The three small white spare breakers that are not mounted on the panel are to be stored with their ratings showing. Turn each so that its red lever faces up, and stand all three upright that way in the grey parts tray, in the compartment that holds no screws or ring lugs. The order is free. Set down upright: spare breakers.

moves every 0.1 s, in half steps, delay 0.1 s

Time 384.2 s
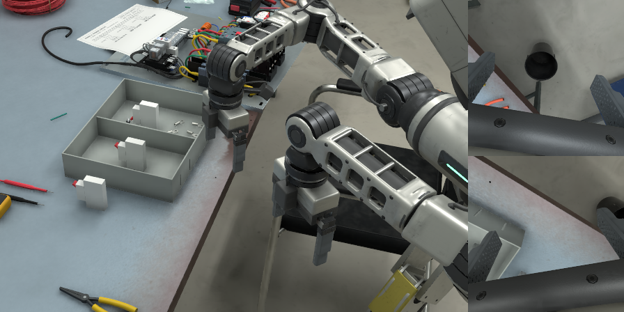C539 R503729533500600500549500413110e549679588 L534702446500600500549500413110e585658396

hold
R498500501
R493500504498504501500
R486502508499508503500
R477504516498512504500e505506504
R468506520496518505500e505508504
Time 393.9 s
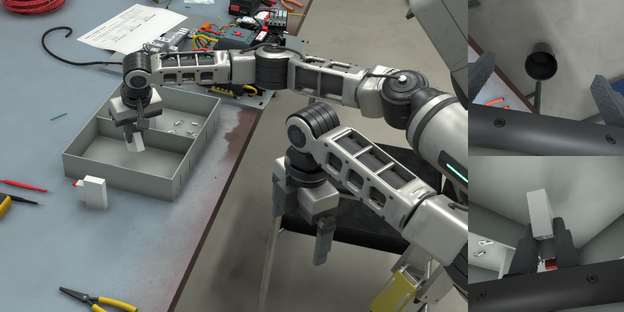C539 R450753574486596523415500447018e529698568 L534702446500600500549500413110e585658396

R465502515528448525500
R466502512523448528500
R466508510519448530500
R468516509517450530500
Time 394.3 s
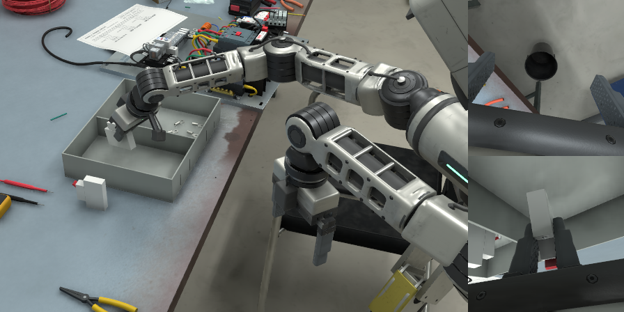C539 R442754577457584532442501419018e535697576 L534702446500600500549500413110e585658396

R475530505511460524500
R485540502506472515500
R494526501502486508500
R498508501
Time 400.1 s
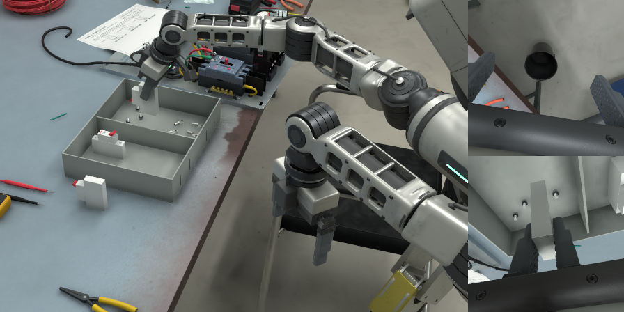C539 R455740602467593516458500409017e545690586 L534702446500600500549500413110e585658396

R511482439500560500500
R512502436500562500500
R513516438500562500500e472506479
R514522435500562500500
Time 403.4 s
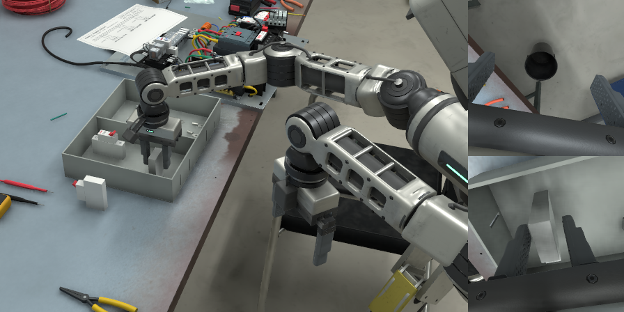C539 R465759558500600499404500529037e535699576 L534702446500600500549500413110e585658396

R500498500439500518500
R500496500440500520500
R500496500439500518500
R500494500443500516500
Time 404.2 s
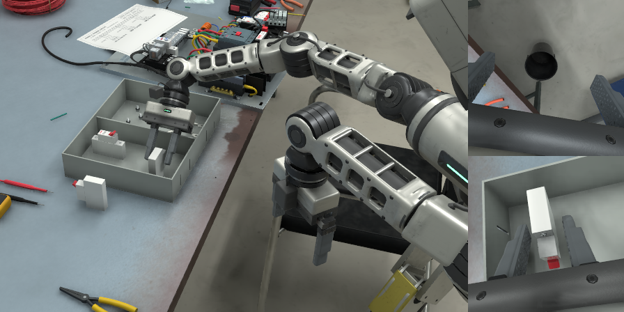C539 R465758558477565427404500529029e545699585 L534702446500600500549500413110e585658396

hold
hold
hold
R496476500512500493500
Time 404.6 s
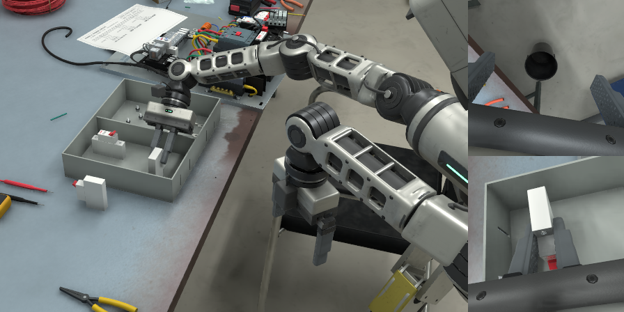C539 R465758558477562425404499529018e544700584 L534702446500600500549500413110e585658396

R489454501526496490500
R481452506540490489500
R474466510548486487500
R471472514553480488500
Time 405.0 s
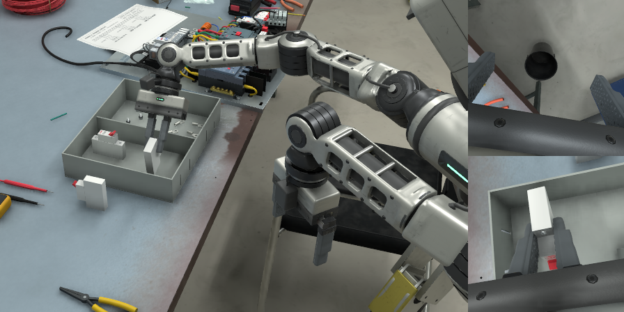C539 R462750559485579440403500524018e542697583 L534702446500600500549500413110e585658396

R470472517557472491500
R469472515556464494500
R471472514554458497500
R471470514552454503500
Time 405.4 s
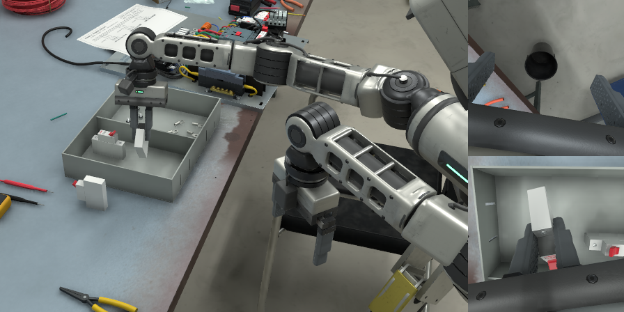C539 R456743562500597475400500502018e529696569 L534702446500600500549500413110e585658396

R470472517548450507500
R467476514544448509500e487480477
R466478512541446511500e501484497
R466482510537446516500
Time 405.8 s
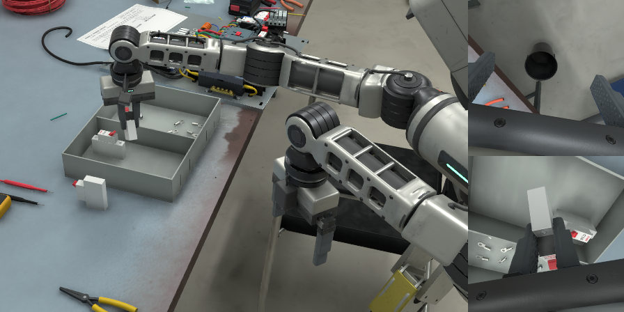C539 R449737566496599510406500465018e523690559 L534702446500600500549500413110e585658396

R468490509531446519500
R467498507528444521500
R466506505525442525500
R467520503522442527500
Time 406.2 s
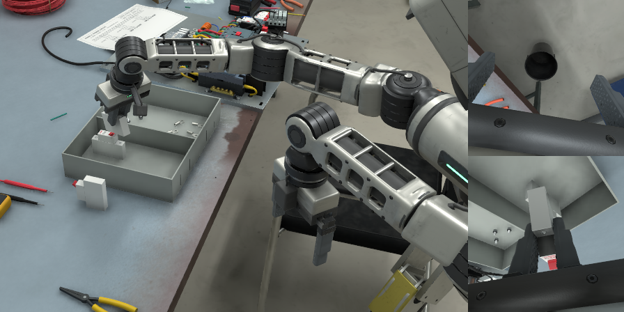C539 R441736567473592527430500429018e526691565 L534702446500600500549500413110e585658396

R468538500517442527500
R469564499513450523500
R477588499508462518500
R486592499504476511500
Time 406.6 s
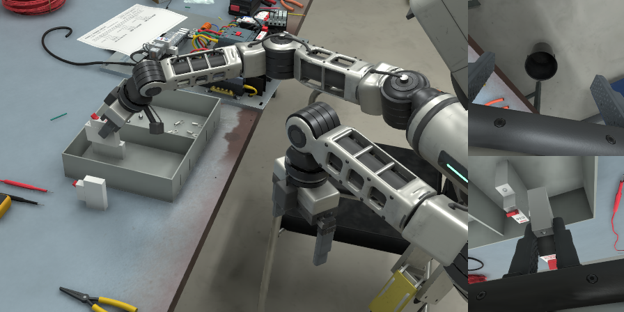C539 R434747567446582522463501407018e533694574 L534702446500600500549500413110e585658396

R494578501501490506500
R498550501
hold
hold
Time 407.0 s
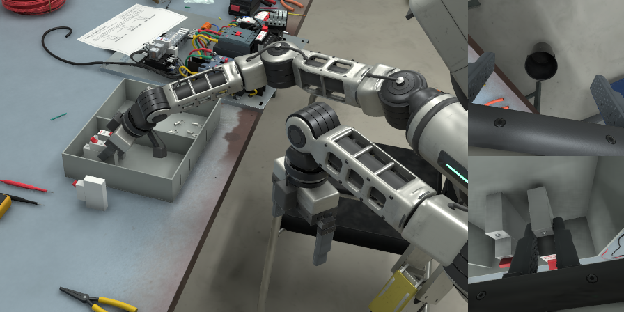C539 R433761567441579518471500404018e533699574 L534702446500600500549500413110e585658396

hold
R500504500
R500508500
R500510500
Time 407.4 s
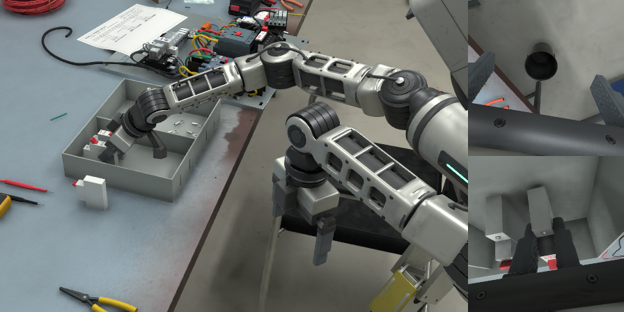C539 R433762567441579518470500405018e533700574 L534702446500600500549500413110e585658396

R498506501
R500506500
R500506500499500498511
hold
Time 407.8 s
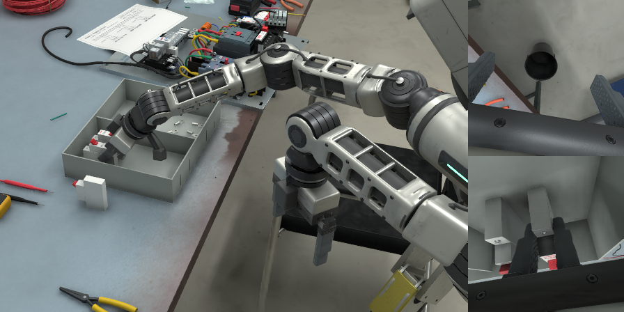C539 R433762567441578518470500405020e533700573 L534702446500600500549500413110e585658396

hold
hold
R500500500
hold
hold
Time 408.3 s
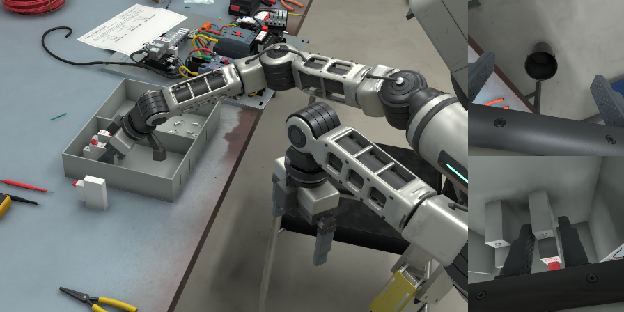C539 R433763567441579518470500405029e533700573 L534702446500600500549500413110e585658396

hold
R513468495
R526434490
R535410485
R536404478501500497500
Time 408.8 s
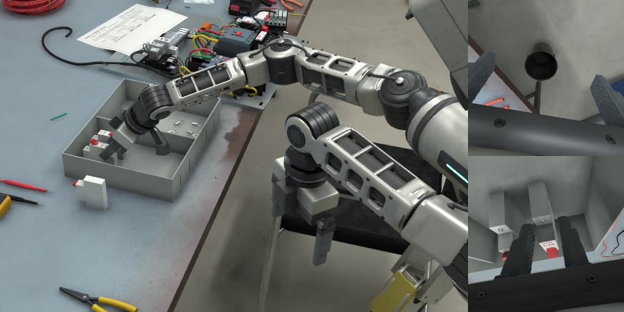C539 R436756566441579518470500405029e535697577 L534702446500600500549500413110e585658396

R531402469499498494500
R526404460498498492519
R517408449497500490500e484482488
R508416438495500487500e466484469
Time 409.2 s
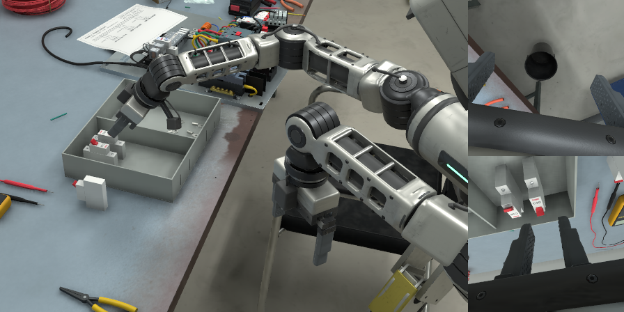C539 R443735560444581517471500404030e539692581 L534702446500600500549500413110e585658396

R495428422495498482500e446484445
R486450414495498480500e438486427
R481494414495498480500
R484542422494498481500
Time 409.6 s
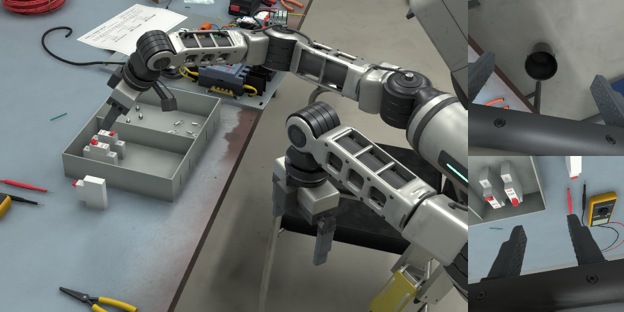C539 R442719544454588514472500404048e529688570 L534702446500600500549500413110e585658396

R488580447495500487500
R494598473499500494500
R498598492
R498582497
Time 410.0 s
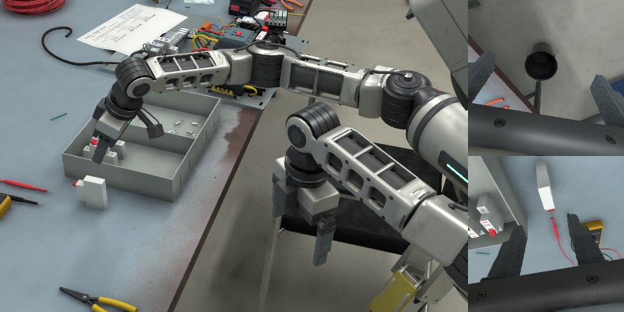C539 R440734532464593511472501404048e523693560 L534702446500600500549500413110e585658396

R499546498
R500514500
hold
hold
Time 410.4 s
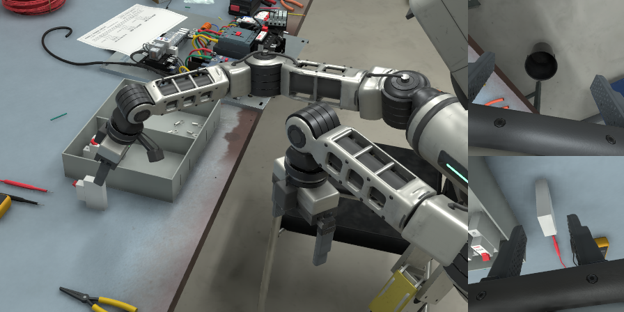C539 R440745531464593511473501404048e523697559 L534702446500600500549500413110e585658396

R486518503
R473534509497498499500
R471546510
R474548508
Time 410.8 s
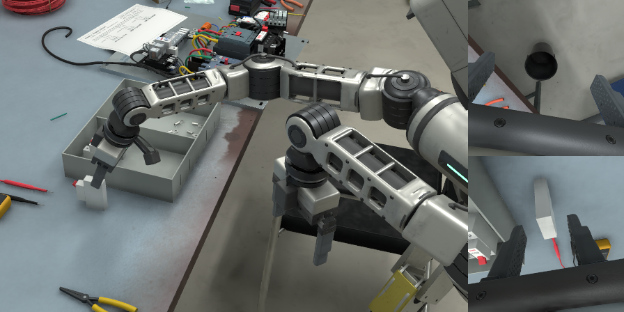C539 R437749532464593510473500404048e522698557 L534702446500600500549500413110e585658396

R480542505
R486530503
R494514501
hold
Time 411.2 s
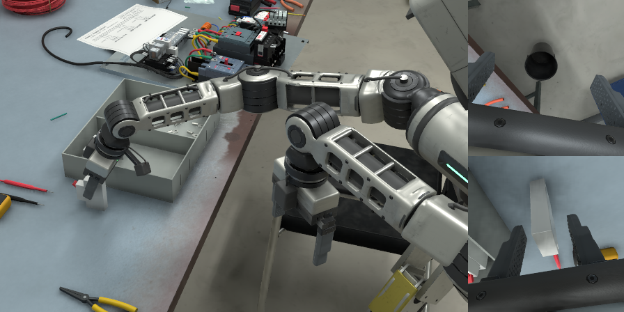C539 R432758533464593509474499404048e520701551 L534702446500600500549500413110e585658396

R500500500
R501500502500500500460
R501500502500500500460
R500500500500500500470
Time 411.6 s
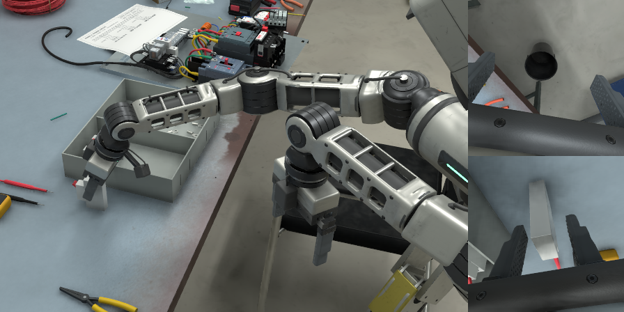C539 R432758533464593509474499404030e520702551 L534702446500600500549500413110e585658396

hold
hold
hold
R500470500
R502438503500504500500
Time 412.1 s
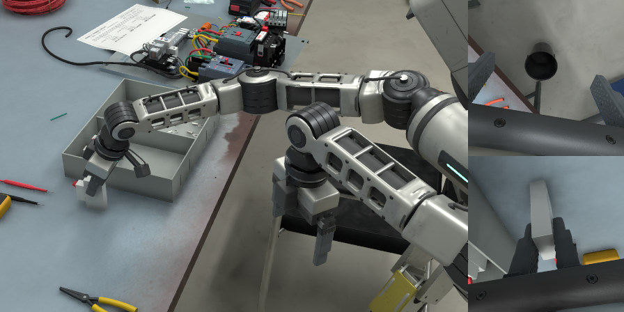C539 R432758533464593510474500404017e520702551 L534702446500600500549500413110e585658396

R510412510502516499500e502462515
R521404516502530499500e504456519
R532420528500546500500
R542446534500560500500
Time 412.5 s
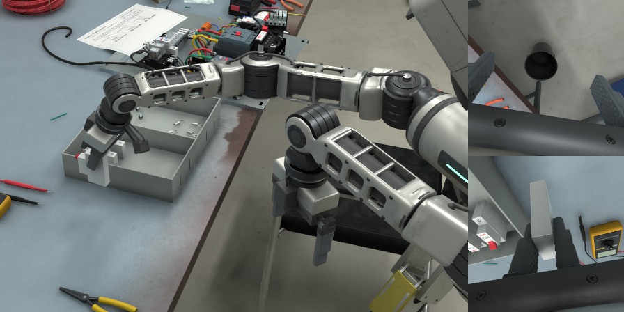C539 R435739536466593516458500409017e521694554 L534702446500600500549500413110e585658396

R546472536500564500500
R546490536500566500500
R546502536500566500500
R546508533500566500500
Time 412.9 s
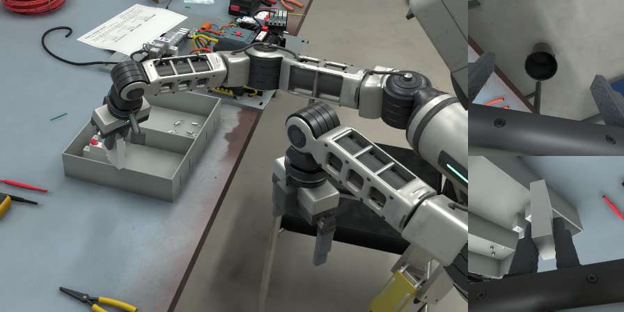C539 R445734544477593530420500440017e522692558 L534702446500600500549500413110e585658396

R547510535500564500500
R547512535499564498500
R548516532499566498500
R547526531500566500500e512504516
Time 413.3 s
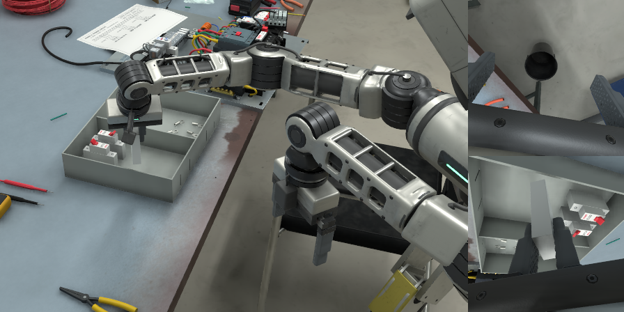C539 R456736552494593537401500485017e524693561 L534702446500600500549500413110e585658396

R544550528500560500500
R537572525500550500500
R522576515500532500500
R510564506500514500500
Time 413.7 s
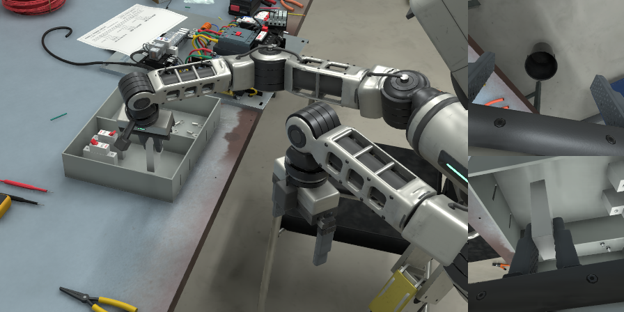C539 R464749558510593536403500526017e526697564 L534702446500600500549500413110e585658396

R503536501
hold
R499500498
hold
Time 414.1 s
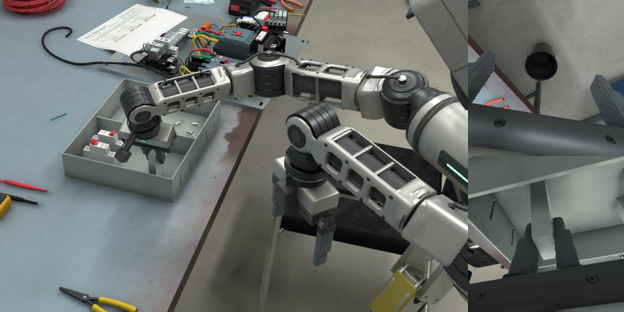C539 R465755558511593536404500529017e526700564 L534702446500600500549500413110e585658396

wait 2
R500502500
R501508502
R501510502
R500506500
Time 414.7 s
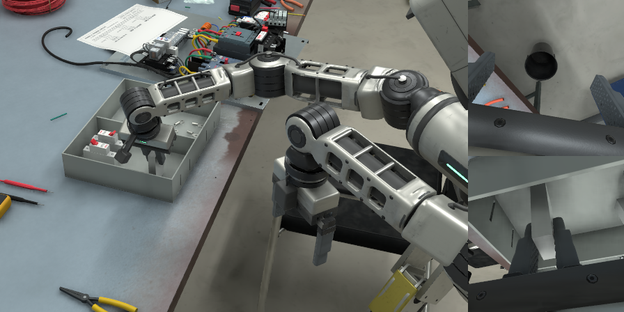C539 R465756558511593536404500529017e526700564 L534702446500600500549500413110e585658396

R502502499
R502502499501502502520
hold
R500500500500500500500
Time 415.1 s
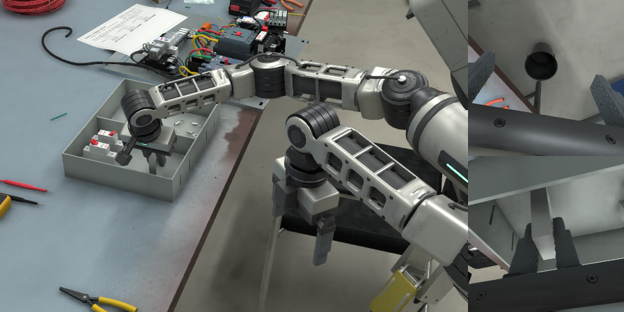C539 R465758558511593536405500530022e527700564 L534702446500600500549500413110e585658396

hold
R500500500497500499500
R500504500480500505500
R500506500459500514500
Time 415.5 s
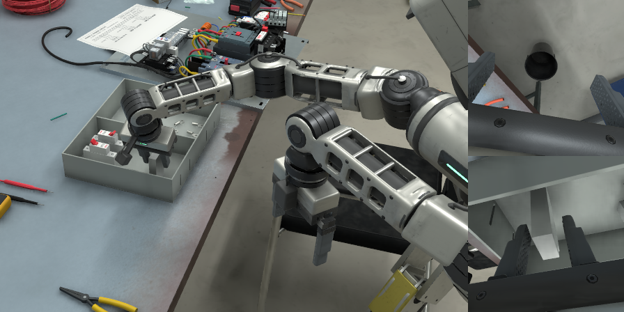C539 R465758558510594533405500530037e527700564 L534702446500600500549500413110e585658396

R500506500446500519500
R499504498442500519500
R499504498441498517500
R499502498439498518500
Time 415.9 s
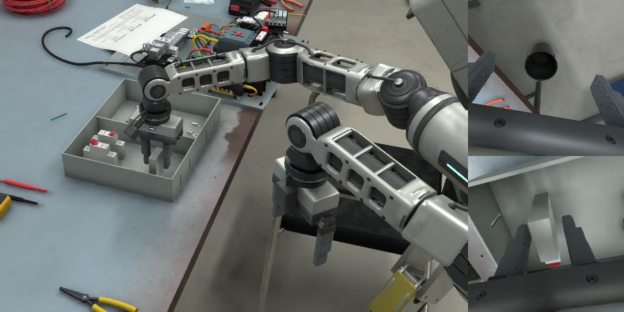C539 R465759558498600494404500530037e535698576 L534702446500600500549500413110e585658396

R500498500439500518500
R500496500439502518500
R500496500439500518500
R500494500442500519500
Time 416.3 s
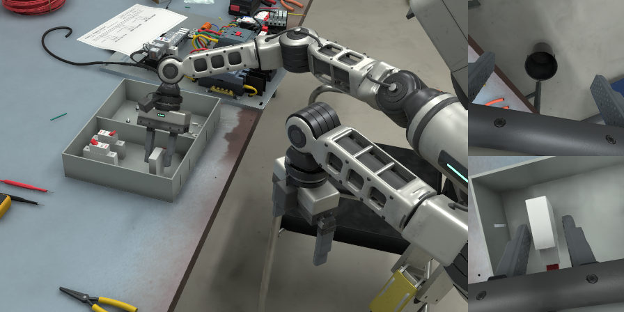C539 R465759558485586451404500529037e543696584 L534702446500600500549500413110e585658396

R500492500450500517500
R500492500461500513462
R499496498479500507500
hold
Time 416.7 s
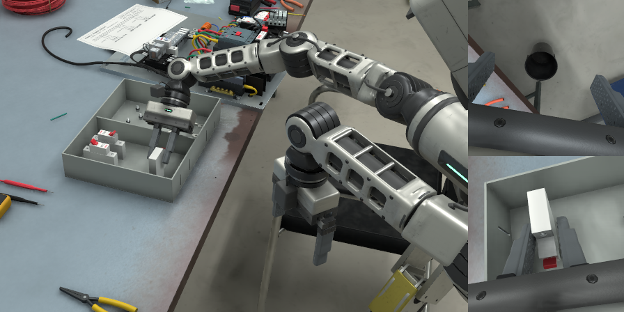C539 R465758559477563426404500530017e545699585 L534702446500600500549500413110e585658396

hold
hold
hold
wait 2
R503470501503494498500
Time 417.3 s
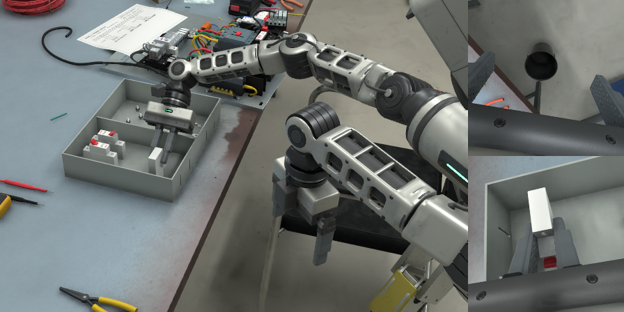C539 R465758558477562425404500529018e544699585 L534702446500600500549500413110e585658396

R505444502511486496500
R506448503527472494500
R509472504540460493500
R508494507546456497500e462500469
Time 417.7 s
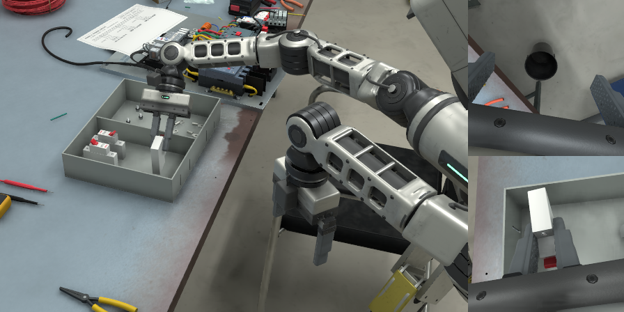C539 R466749559490573432401500514018e543697584 L534702446500600500549500413110e585658396

R508504509548454500500e467496470
R506510510548452503500e475490475
R504512511548452507500e483492487
R501510511546454513500
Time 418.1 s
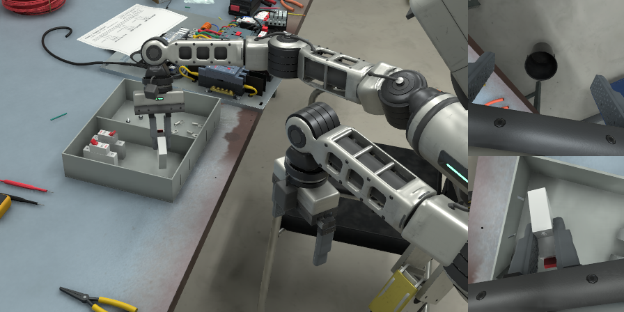C539 R468750561508593463402500478018e536696577 L534703446500600500549500413110e585658396

R500510512544454517500
R497508511541454520500
R495508507539452524500
R493506508537452529500
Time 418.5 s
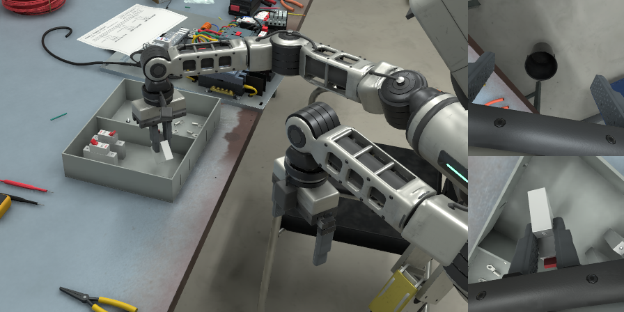C539 R467752563501600498416500445018e537695579 L534702446500600500549500413110e585658396

R492506507536454530500
R491504505533454534500
R490504503528454537500
R489508501524454539500
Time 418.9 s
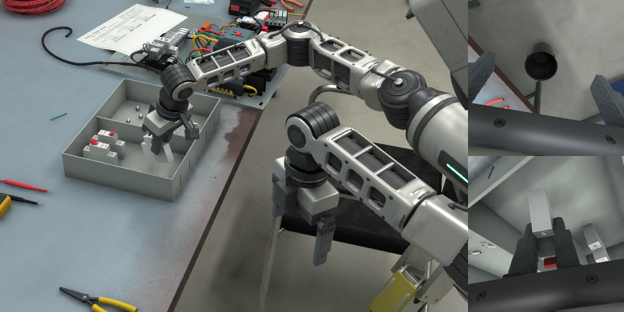C539 R466753565473594519441500419018e543692585 L534702446500600500549500413110e585658396

R490514499522456538500
R493530495513466532500
R495542496507476521500
R496530498504488511500
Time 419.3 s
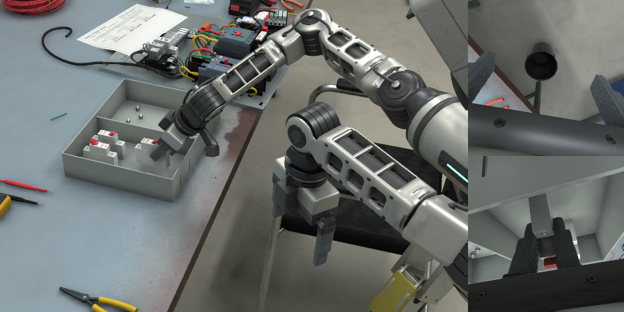C539 R464758564444581519467500405018e551688590 L534702446500600500549500413110e585658396

R500510500
hold
hold
R498504501
